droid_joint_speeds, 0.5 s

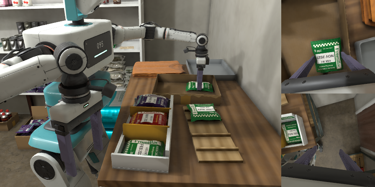R joints 118 94 -99 137 -78 104 53, 269 -360 168, 0 0 -100, -14 -99 0, 97. L joints 77 70 -85 67 89 -82 4, 466 565 30, 0 0 -100, -12 99 0, 113. Torso joints 350. Base. Camera 567 -785 560, -30 87 -40, 95 31 -3

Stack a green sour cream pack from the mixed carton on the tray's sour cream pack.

[0.00, 0.00, 0.00, 0.00, 0.00, 0.00, 0.00, 0.24, 0.00, 0.00, 0.00, 0.00, 0.00, 0.00, 0.00, 0.22, 0.000, 0.000, 0.000, 0.000]
